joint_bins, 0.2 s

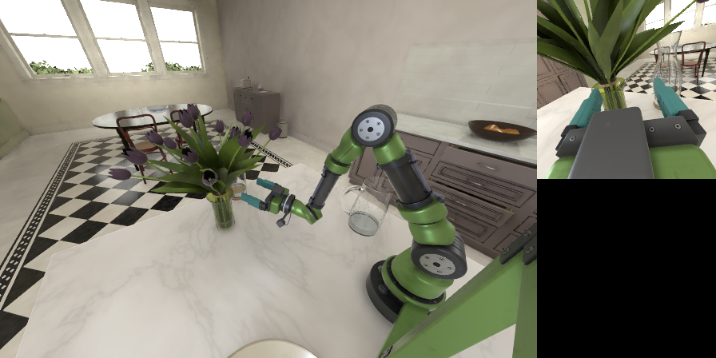R joints -12 35 2 133 21 -99 31, 485 158 1095, 91 39 10, 40 -92 0, 94. Camera 49 443 1481, 64 -53 -55, -64 -77 0

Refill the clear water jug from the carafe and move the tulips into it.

108 131 147 125 178 123 107 254
